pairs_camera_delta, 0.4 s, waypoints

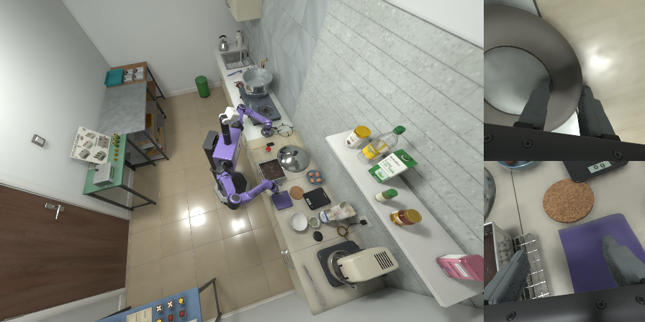R 349 251 1465, 71 28 64, 13 85 -51, 94. L 301 -309 1942, 4 50 87, -24 84 -48, 38. Base. Camera 1553, -4 -50 -87

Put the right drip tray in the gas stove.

R: position x=+0 y=+0 z=+0 | L: position x=-10 y=-15 z=-35 rotation rx=+0.0 ry=+0.0 rz=+0.1 grip=-36 | base forward=+0 left=+0 turn_left=+0.0
